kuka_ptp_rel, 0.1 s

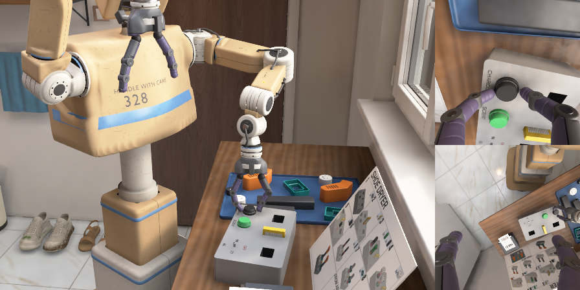R joints 164 4 -143 80 -85 77 40, 342 -226 1363, 0 0 -100, 0 100 0, 126, tips 0 -74 146, 0 74 147. L joints 86 14 -105 95 -63 -11 28, 390 84 932, 12 -17 -98, 78 63 -2, 36, tips 0 26 146, 0 -26 147. Torso joints 605. Base. Camera 1117 -924 1626, -60 71 -38, 77 64 -1

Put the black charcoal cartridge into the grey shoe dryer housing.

L: GRIP(44.8)
